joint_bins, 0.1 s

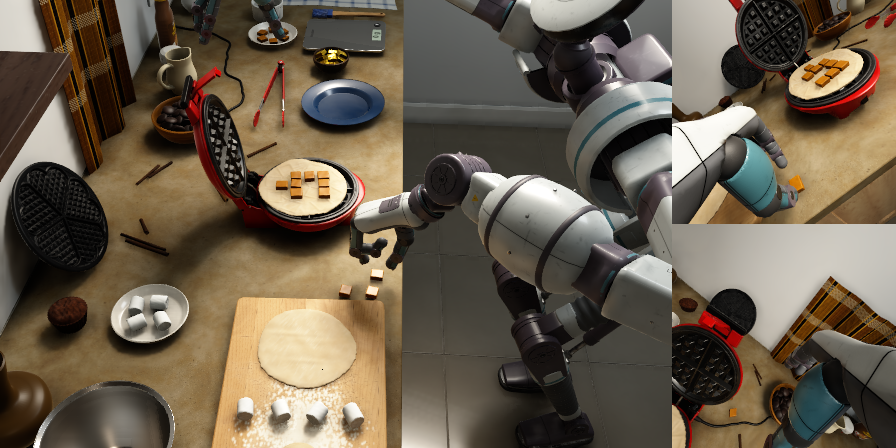R joints 144 35 -73 94 75 -97 55, 798 -94 313, 0 0 -100, 100 0 0, 119, tips 21 -14 152, 30 130 154, 6 130 155. L joints 2 102 42 139 73 -59 50, 573 274 50, 3 -2 -100, -96 26 -3, 15, tips 21 -33 154, 23 -83 154, 9 -54 93. Torso joints 291. Camera 727 1212 999, -6 -74 -67, -100 9 0

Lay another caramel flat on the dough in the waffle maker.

128 128 128 128 128 128 128 255 128 128 128 128 128 128 128 128 128 128 127 128 128 128 128 128 32 128 128 128 128 128 128 128 128 128 128
